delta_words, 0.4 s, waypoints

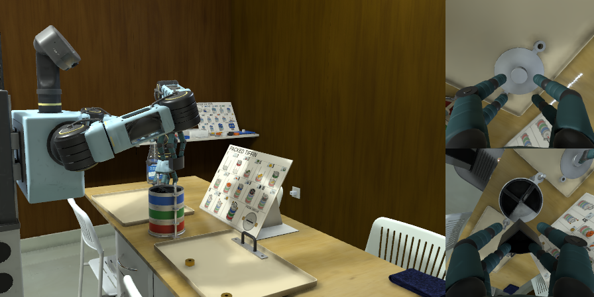R -168 243 1381, 7 100 -2, 37 0 93, 52, tips 19 -34 131, 19 34 131, -19 23 130, -19 -23 130. L -233 440 1648, 0 100 0, 41 0 91, 40, tips 19 28 131, 19 -28 131, -19 -28 131, -19 28 131. Base. Camera 524, 0 16 99, 100 -1 0

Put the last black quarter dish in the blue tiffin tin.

R left 7 down 66 away 12 ccw 8 open 1t500500500i500500500m500511502r500489502 L near 1 open 1t500500500i500500500m500500500r500500500 B500500500
